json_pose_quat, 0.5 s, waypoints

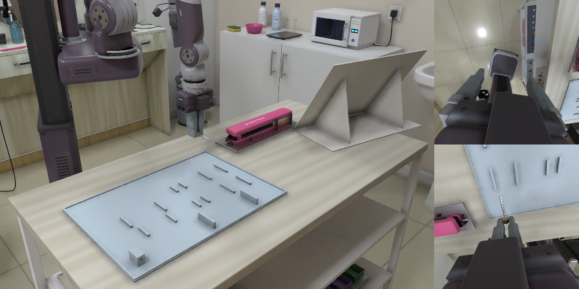R 232 -390 100, -1 0 -100, -92 -38 1, 12. L 333 107 236, 5 -7 -100, 8 -99 7, 94. Base. Camera -70 -1414 572, 30 85 -43, 94 -34 0
{"right": {"position": [0.232, -0.390, 0.100], "rotation": [0.004, 0.831, -0.556, -0.002], "gripper": 0.012}, "left": {"position": [0.333, 0.107, 0.236], "rotation": [0.035, 0.998, 0.042, 0.022], "gripper": 0.094}, "base": [0.000, 0.000, 0.000]}

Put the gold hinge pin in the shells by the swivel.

{"right": {"position": [0.336, -0.253, 0.089], "rotation": [0.000, 0.829, -0.559, -0.005], "gripper": 0.000}, "left": {"rotation": [0.036, 0.998, 0.042, 0.022]}}
